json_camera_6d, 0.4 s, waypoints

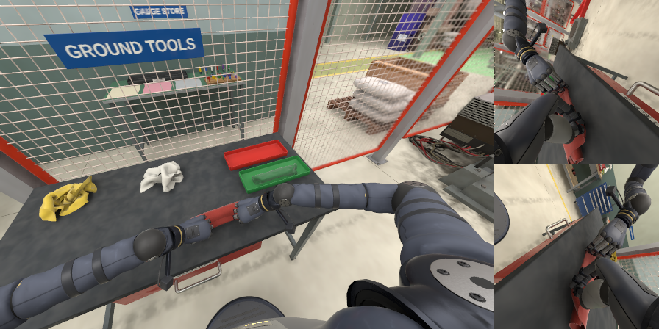R -13 206 656, -23 34 91, -89 31 -33, 0, tips 12 51 119, 22 56 126, 3 58 127, -13 51 122, -28 53 109. L -162 251 612, -12 30 95, -96 22 -19, 0, tips 15 -40 125, 21 -53 126, 5 -51 126, -13 -50 122, -28 -52 110. Base. Head -15 45. Camera 1479, 0 -71 -71
{"right": {"position": [-0.013, 0.206, 0.656], "rotation": [0.397, 0.889, -0.228, -0.889, 0.311, -0.335], "gripper": 0.000, "thumb": [0.012, 0.051, 0.119], "index": [0.022, 0.056, 0.126], "middle": [0.003, 0.058, 0.127], "ring": [-0.013, 0.051, 0.122], "little": [-0.028, 0.053, 0.109]}, "left": {"position": [-0.162, 0.251, 0.612], "rotation": [0.264, 0.928, -0.264, -0.957, 0.218, -0.190], "gripper": 0.000, "thumb": [0.015, -0.040, 0.125], "index": [0.021, -0.053, 0.126], "middle": [0.005, -0.051, 0.126], "ring": [-0.013, -0.050, 0.122], "little": [-0.028, -0.052, 0.110]}, "base": [0.000, 0.000, 0.000], "head": [-0.260, 0.786]}

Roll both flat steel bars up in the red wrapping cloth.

{"right": {"position": [-0.006, 0.212, 0.652], "rotation": [0.401, 0.883, -0.243, -0.889, 0.312, -0.334], "gripper": 0.035, "thumb": [0.015, 0.022, 0.125], "index": [0.021, 0.073, 0.125], "middle": [0.004, 0.071, 0.125], "ring": [-0.012, 0.069, 0.121], "little": [-0.028, 0.071, 0.109]}, "left": {"position": [-0.163, 0.257, 0.607], "rotation": [0.265, 0.927, -0.266, -0.957, 0.219, -0.191], "gripper": 0.034, "thumb": [0.015, -0.023, 0.124], "index": [0.021, -0.074, 0.125], "middle": [0.004, -0.070, 0.125], "ring": [-0.013, -0.069, 0.122], "little": [-0.028, -0.070, 0.110]}, "base": [0.000, 0.000, -0.001], "head": [-0.259, 0.787]}
